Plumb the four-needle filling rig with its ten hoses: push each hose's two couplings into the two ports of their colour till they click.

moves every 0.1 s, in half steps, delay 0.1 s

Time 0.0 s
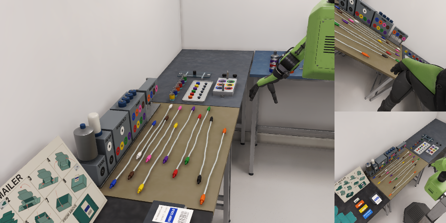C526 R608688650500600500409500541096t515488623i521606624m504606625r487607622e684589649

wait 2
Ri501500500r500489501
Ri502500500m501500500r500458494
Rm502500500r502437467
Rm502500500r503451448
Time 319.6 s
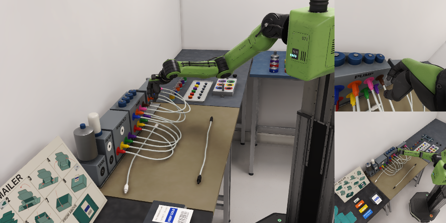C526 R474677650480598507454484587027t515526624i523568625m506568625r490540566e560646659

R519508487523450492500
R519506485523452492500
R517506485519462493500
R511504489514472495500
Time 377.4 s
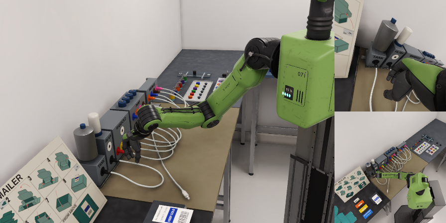C526 R460686531502600499433502574027t515526624i524567625m507568625r490540566e532658558

R521512421498442494500
R514514411496442494500
R507512398494442498500
R504510388494442500500
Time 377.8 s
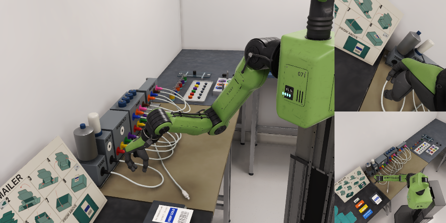C526 R465688516507600501408506540027t515526624i524567625m507568625r490540566e537663552

R504504384494442504500
R504498382493442508500
R504490380493444514500
R504486384495446516500
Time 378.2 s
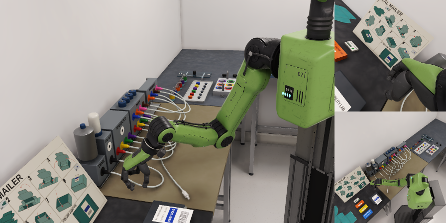C526 R466689492505600500400505498027t515526624i524567625m507568625r490540566e541669536

R504484406497458516500
R505486432497470512500
R502492464498484506500
hold
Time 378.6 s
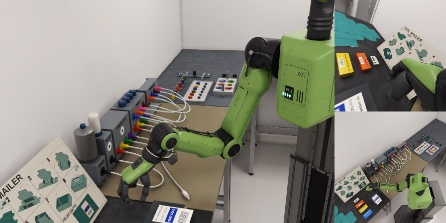C526 R466686472495600497406495466027t515526624i524567625m507568625r490540566e544670523

hold
R502500500
B500500501
B496500508
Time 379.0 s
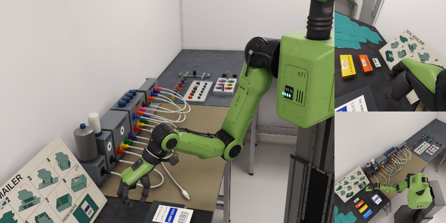C526 R466686470495600496407494464027t515526624i524567625m507568625r490540566e544670521

B490500521
R502500500 B483500534
R504498500 B476499543
B471499552
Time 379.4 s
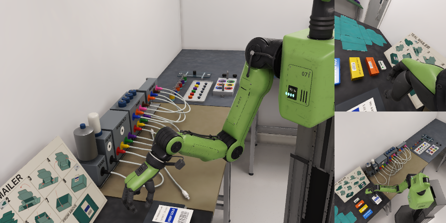C526 R471686462495600496410494458027t515526624i524567625m507568625r490540566e546670519

R502498500 B467499558
B465499563
B465499567
B466499566
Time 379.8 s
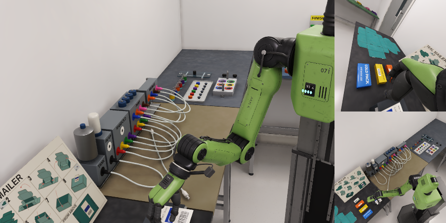C526 R492686445496600495419494441027t515526624i524567625m507568625r490540566e554670515

B469499562
R500500500 B473499554
B479500543
B485500529
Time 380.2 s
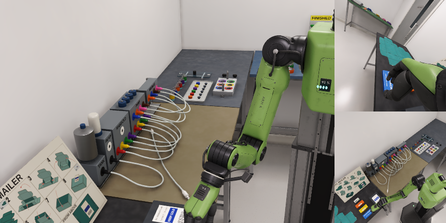C526 R516686431497600494432494427027t515526624i524567625m507568625r490540566e563670512

R498502500 B492500517
R498502500 B496500503
B495501489
B488501474
